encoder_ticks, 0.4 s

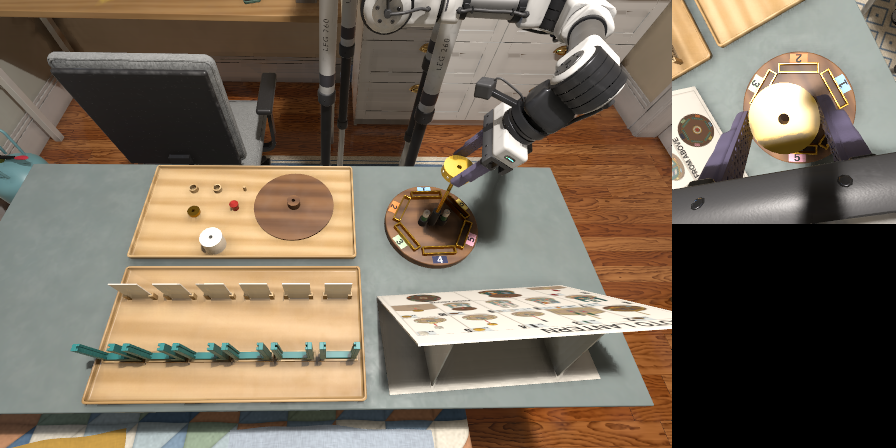R joints -104 91 78 117 60 94 74, 539 211 1035, -1 -43 -90, -100 1 0, 57. Torso joints 679. Base. Camera 995 74 1509, -50 -10 -86, -24 97 2
869,3078,2940,3379,2726,3113,2886,57,679,0,0,2048

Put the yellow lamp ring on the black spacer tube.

867,3059,2962,3307,2755,3158,2987,47,679,0,0,2048
